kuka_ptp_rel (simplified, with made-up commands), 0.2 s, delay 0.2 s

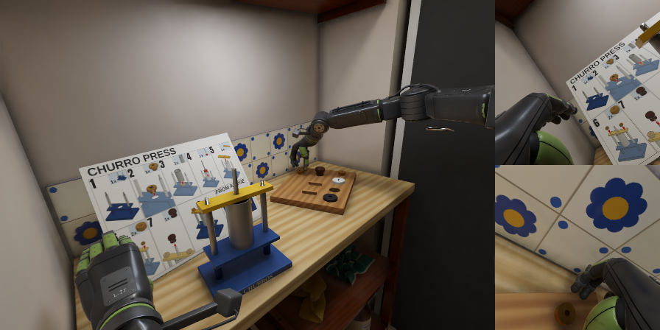R joints 86 48 -100 58 71 -46 40, 657 -436 61, 1 0 -100, 95 -33 0, 48, tips 16 15 125, 23 79 126, 6 78 125, -10 40 66, -22 39 59. L joints -1 15 23 120 54 -43 -30, 511 318 132, 76 -14 -64, -63 11 -77, 96, tips 15 12 123, 21 -106 124, 4 -106 125, -13 -107 122, -28 -104 102. Torso joints 398. Base. Camera 143 383 407, 68 -66 -32, -72 -69 -9

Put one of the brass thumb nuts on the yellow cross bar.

R: PTP_REL {A1 -0.55, A2 -0.28, A3 0.07, A4 -0.48, A5 -0.10, A6 0.48, A7 0.03}
R: GRIP(33.4)
R: SET_thumb({thumb_x 0.3, thumb_y 3.9, thumb_z 0.0})
R: SET_index({index_x 0.0, index_y -4.0, index_z 0.0})
R: SET_middle({middle_x 0.0, middle_y -3.4, middle_z 0.0})
